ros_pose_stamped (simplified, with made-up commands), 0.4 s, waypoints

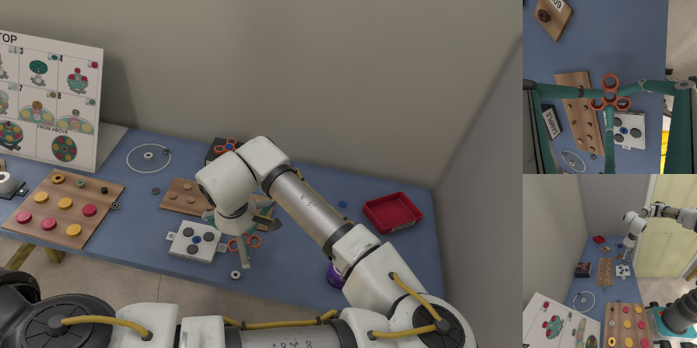R 480 -273 829, 32 -6 -94, -78 55 -30, 24, tips 0 -16 166, 17 10 167, -17 10 168. Base. Camera -39 -403 1573, 70 15 -70, 28 -96 8
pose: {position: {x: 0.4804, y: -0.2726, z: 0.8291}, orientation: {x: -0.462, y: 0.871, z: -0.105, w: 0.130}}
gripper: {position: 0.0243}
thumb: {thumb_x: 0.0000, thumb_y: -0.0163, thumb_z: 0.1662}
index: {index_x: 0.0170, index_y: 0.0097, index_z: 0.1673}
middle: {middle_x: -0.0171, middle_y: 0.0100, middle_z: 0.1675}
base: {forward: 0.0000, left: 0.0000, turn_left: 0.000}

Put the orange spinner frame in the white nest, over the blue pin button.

pose: {position: {x: 0.4630, y: -0.1824, z: 0.8226}, orientation: {x: -0.357, y: 0.932, z: -0.034, w: 0.056}}
gripper: {position: 0.0094}
thumb: {thumb_x: 0.0000, thumb_y: -0.0053, thumb_z: 0.1602}
index: {index_x: 0.0019, index_y: 0.0007, index_z: 0.1584}
middle: {middle_x: -0.0022, middle_y: 0.0010, middle_z: 0.1586}
